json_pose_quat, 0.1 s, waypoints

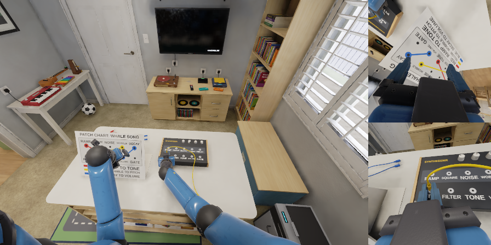R 652 152 87, 85 15 -51, 17 -99 0, 11. L 485 362 259, 47 16 -87, -59 79 -17, 94. Base. Camera 112 5 883, 73 4 -68, 6 -100 0
{"right": {"position": [0.652, 0.152, 0.087], "rotation": [0.043, -0.866, -0.072, -0.492], "gripper": 0.011}, "left": {"position": [0.485, 0.362, 0.259], "rotation": [0.256, -0.326, 0.910, -0.001], "gripper": 0.094}, "base": [0.000, 0.000, 0.000]}

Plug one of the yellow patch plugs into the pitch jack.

{"right": {"position": [0.652, 0.152, 0.082], "rotation": [0.044, -0.869, -0.070, -0.488], "gripper": 0.000}, "left": {"position": [0.485, 0.361, 0.259], "rotation": [0.261, -0.321, 0.910, -0.002]}}
